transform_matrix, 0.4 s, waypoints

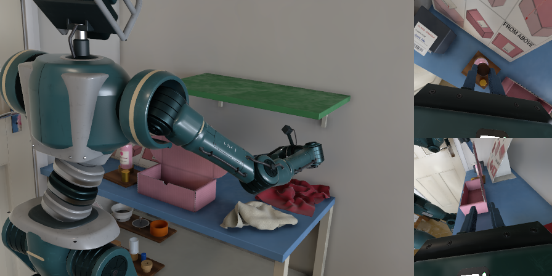R 547 -238 189, 2 94 -33, 100 -2 1, 28. L 533 313 213, 32 12 -94, 35 -94 0, 26. Base. Camera -759 -839 726, 81 49 -31, 53 -85 5
right matrix: -0.004 1.000 0.019 0.547 0.328 -0.017 0.945 -0.238 0.945 0.010 -0.327 0.189; gripper: 0.028
left matrix: 0.882 0.347 0.320 0.533 0.324 -0.938 0.123 0.313 0.343 -0.005 -0.939 0.213; gripper: 0.026
base: 0.000 0.000 0.000

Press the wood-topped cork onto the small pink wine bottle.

right matrix: -0.004 1.000 0.019 0.546 0.327 -0.017 0.945 -0.238 0.945 0.010 -0.327 0.189
left matrix: 0.882 0.346 0.319 0.532 0.324 -0.938 0.122 0.313 0.342 -0.005 -0.940 0.193; gripper: 0.000
